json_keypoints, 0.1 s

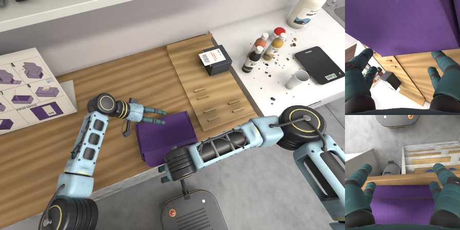R 356 37 983, 0 0 -100, 3 100 0, 103, tips 18 -60 131, 19 60 131, -19 60 131, -19 -60 131. L 585 63 1001, -8 -66 -75, 53 61 -59, 98, tips 18 57 131, 19 -57 131, -19 -57 131, -19 57 131. Base. Camera 316 75 1638, 36 -13 -92, -31 -95 1
{"right": {"points": [356.5, 37.3, 1103.2, 354.7, -24.4, 983.3, 358.2, 98.8, 983.2], "thumb": [18.3, -59.7, 131.3], "index": [18.6, 59.7, 131.4], "middle": [-18.6, 59.8, 131.1], "ring": [-18.6, -60.0, 131.0]}, "left": {"points": [594.8, 142.5, 1090.9, 616.5, 99.1, 966.3, 554.5, 27.3, 1036.3], "thumb": [18.2, 56.9, 131.4], "index": [18.6, -57.2, 131.4], "middle": [-18.6, -56.7, 131.3], "ring": [-18.6, 57.1, 131.4]}, "base": [0.0, 0.0, 0.000]}

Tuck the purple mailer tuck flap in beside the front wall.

{"right": {"points": [356.6, 38.2, 1103.7, 354.9, -23.9, 983.8, 358.4, 99.9, 983.6], "thumb": [18.4, -59.9, 131.3], "index": [18.6, 60.1, 131.3], "middle": [-18.6, 60.1, 131.0], "ring": [-18.6, -60.3, 131.0]}, "left": {"points": [594.3, 142.9, 1091.6, 616.0, 99.4, 967.1, 554.0, 27.7, 1037.1], "thumb": [18.2, 57.1, 131.4], "index": [18.6, -57.5, 131.3], "middle": [-18.6, -57.0, 131.2], "ring": [-18.6, 57.5, 131.3]}, "base": [0.1, -0.2, 0.000]}
